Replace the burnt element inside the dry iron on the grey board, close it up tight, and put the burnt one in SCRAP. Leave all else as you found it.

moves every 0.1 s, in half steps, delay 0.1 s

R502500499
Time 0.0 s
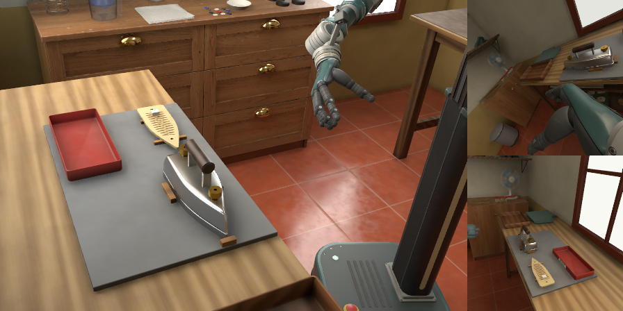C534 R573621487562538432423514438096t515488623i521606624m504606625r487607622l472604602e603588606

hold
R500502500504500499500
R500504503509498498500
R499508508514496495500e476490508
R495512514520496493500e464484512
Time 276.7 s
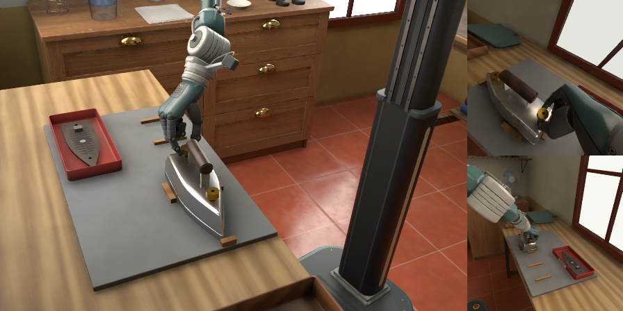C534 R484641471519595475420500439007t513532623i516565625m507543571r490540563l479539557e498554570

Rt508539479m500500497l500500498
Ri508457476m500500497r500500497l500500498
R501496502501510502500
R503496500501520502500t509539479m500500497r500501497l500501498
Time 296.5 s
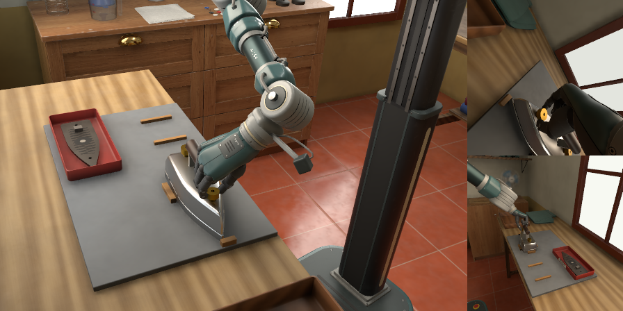C534 R500641433481593532414500449009t515531624i515564625m506544573r490541564l479539559e509569507

Rt505538480m500500497r500500497
Rt505540479i508458476m500500497r500500497l501501497
Rm500500497
Rm500500497r500500497l500500498
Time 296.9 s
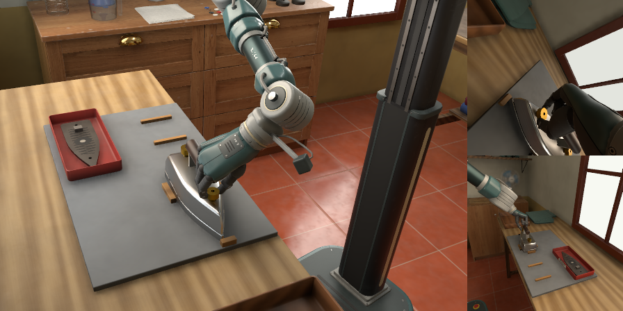C534 R500641433481593532414500450007t516532623i515564625m506544569r490541560l479540555e509569507

R503498498500500500500m500500497l500500498
R503498498500508500500
R502498496500518500500m500500497r500501498l500501498
R502500496500524500500
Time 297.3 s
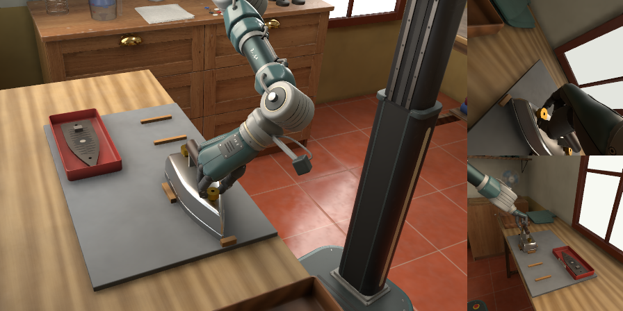C534 R500641433483593533411500455007t515532623i515564625m506544565r490541558l479540553e510569506

R503498498500524500500
R502498499m500501498r499501499l500501499
R502498499500506500500
R503498500
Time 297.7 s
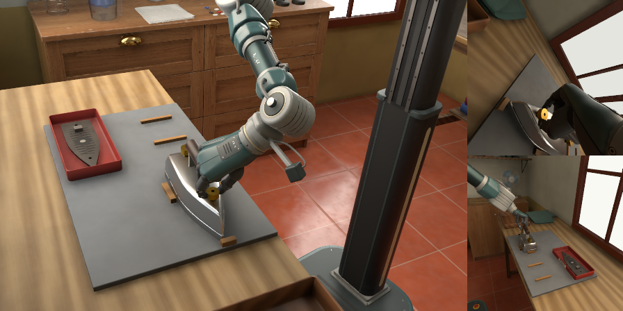C534 R500641433487593534407500464007t512532623i516564625m506544563r490542557l478541552e512570503

hold
R503498500501502502500
R502498499503512500500
R502498499502520499500
R502498499500518500500
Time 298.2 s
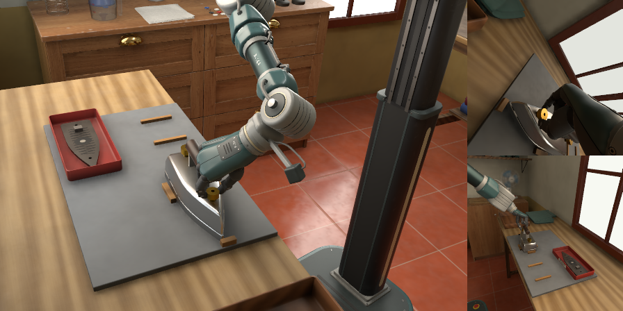C534 R500641433488593536405499470008t512532623i516564625m506545562r490542556l478541551e514570501

R503498500500508500500t511540479i508459477r500501499
hold
hold
R503498500500512500500
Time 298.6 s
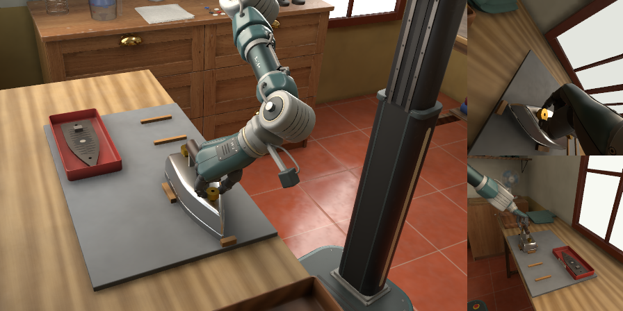C534 R500641433490593536403499474008t511532623i516563625m506545562r490543556l478541551e515570501

R502498499500522500500
R503498500502518499500t512540478
R504498499502508499500
hold
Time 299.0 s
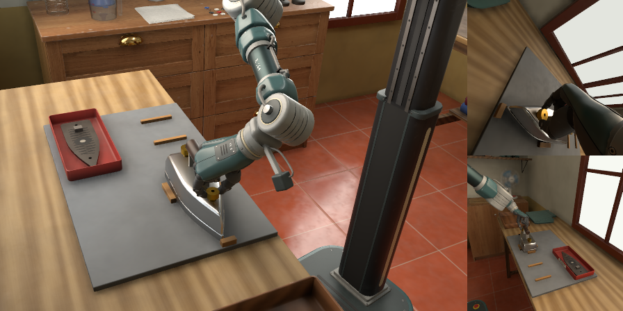C534 R500641433493593537401499484008t510532623i516563625m506545562r490543556l478541551e517571499

Rt515541478i508460478
R504498502500500500500
R506498501500486500500
R507498502502472499500t512532486i505469485
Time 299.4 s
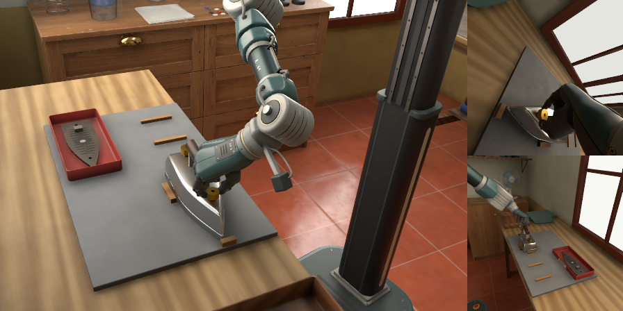C534 R500641433493593536401499483008t510532623i516563625m506545562r490543556l478541551e516571500

R507498502502470499500t504512497i502488497e477492519
R506498501500478497500t498500500i500501500
Rt498499500i500501500
R503500500500496500500t498499499i500501499
